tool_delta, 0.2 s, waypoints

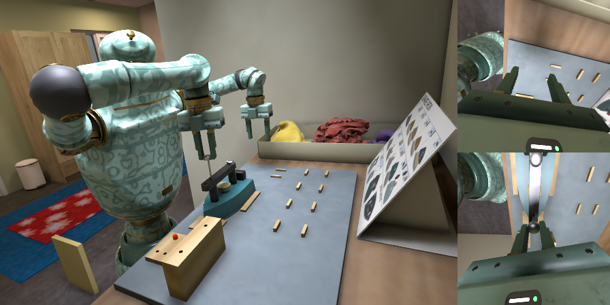R -86 220 669, 1 100 0, 98 -1 -22, 23. L 81 274 985, 0 100 0, 88 1 -47, 60. Base. Camera 1226, -4 31 95, 99 13 0

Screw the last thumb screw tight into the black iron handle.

R501500526500500500494 L500500500 B500500500
